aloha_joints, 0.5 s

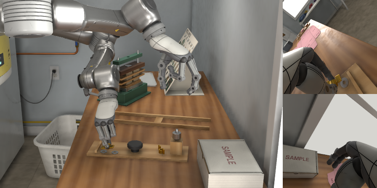R joints 91 69 -86 111 63 -81 97, 703 -298 301, 0 0 -100, 86 -51 0, 66, tips 12 10 134, 26 92 136, 7 92 135, -11 44 71. L joints 67 32 -88 114 52 -41 4, 491 -107 43, 18 -4 -98, 15 99 -1, 0, tips 17 -39 134, 18 -62 136, 7 -48 68, -11 -46 61. Torso joints 731. Base. Camera 602 -1417 639, 0 95 -31, 100 0 0
[1.175, 0.552, -1.540, 1.998, 0.915, -0.717, 0.062, 0.00, 0.017, -0.039, 0.134, 0.018, -0.062, 0.136, 0.007, -0.048, 0.068, -0.011, -0.046, 0.061, 1.581, 1.200, -1.509, 1.942, 1.095, -1.411, 1.688, 0.64, 0.012, 0.010, 0.134, 0.026, 0.092, 0.136, 0.007, 0.092, 0.135, -0.011, 0.044, 0.071, 0.731, 0.000, 0.000, 0.000]

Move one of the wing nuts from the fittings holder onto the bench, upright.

[1.419, 0.473, -1.652, 1.932, 1.235, -0.897, -0.118, 0.00, 0.017, -0.050, 0.130, 0.019, -0.050, 0.131, 0.007, -0.048, 0.068, -0.011, -0.046, 0.061, 1.581, 1.200, -1.509, 1.943, 1.095, -1.411, 1.689, 0.64, 0.012, 0.010, 0.134, 0.026, 0.092, 0.136, 0.007, 0.092, 0.135, -0.011, 0.044, 0.071, 0.731, 0.000, 0.000, 0.000]
